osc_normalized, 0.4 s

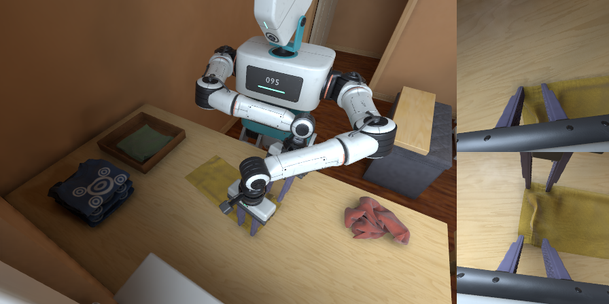R 408 140 33, 29 -8 -95, -26 -97 1, 40. L 548 108 14, 0 0 -100, -25 -97 0, 38. Base. Camera 881 220 690, -62 -33 -71, -47 88 0

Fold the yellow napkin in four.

[0.008, 0.018, 0.028, 0.000, 0.000, 0.000, 0.37, 0.005, 0.023, 0.000, 0.000, 0.000, 0.000, 0.40, 0.000, 0.000, 0.000]
